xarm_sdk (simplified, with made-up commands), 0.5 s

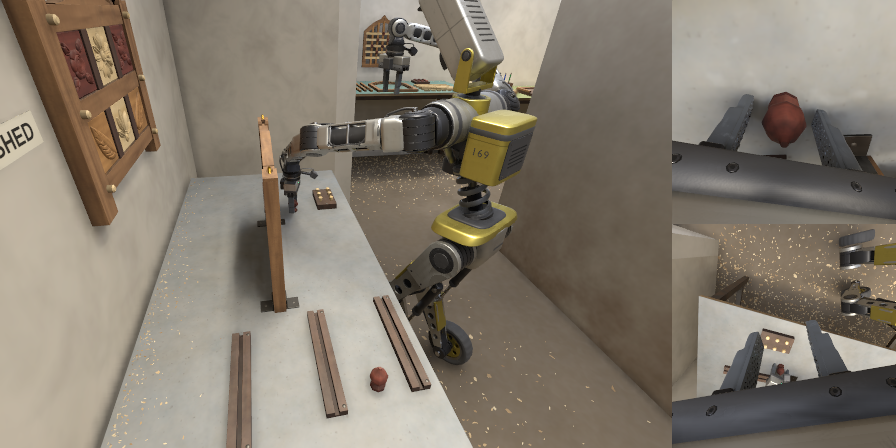R 449 -141 441, 1 0 -100, -100 -1 -1, 46. L 556 260 22, 0 0 -100, -71 70 0, 62. Base. Camera -463 949 695, 63 -57 -53, -66 -75 3
right.set_servo_cartesian([448.6, -140.6, 441.4, -179.6, -0.1, -89.2])
right.set_gripper_position(354)
left.set_servo_cartesian([556.0, 259.9, 22.2, 179.9, 0.2, -134.4])
left.set_gripper_position(478)
base.move(0.0, 0.0, 0.0)

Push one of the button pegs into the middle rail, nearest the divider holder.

left.set_servo_cartesian([556.4, 260.3, 22.3, 180.0, 0.2, -134.4])
left.set_gripper_position(191)
base.move(-0.3, 0.0, 0.0)
